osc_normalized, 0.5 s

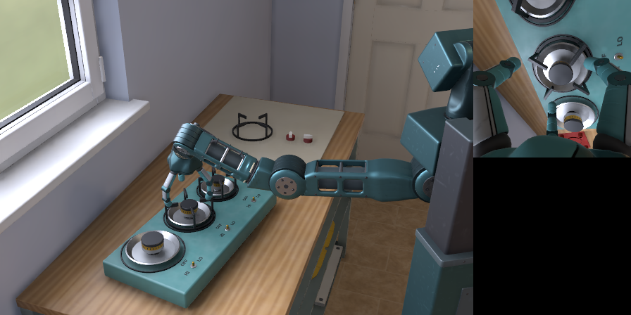R 416 551 140, 14 1 -99, -99 -8 -14, 112, tips 0 -64 153, 56 32 152, -55 32 152. Base. Camera -919 665 1004, 85 -17 -49, -20 -98 -1

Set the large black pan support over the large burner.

[0.432, -0.249, 0.082, 0.007, -0.013, 0.244, -0.88, 0.000, -0.087, 0.001, 0.072, 0.040, 0.003, -0.073, 0.045, -0.004, 0.000, 0.000, 0.000]
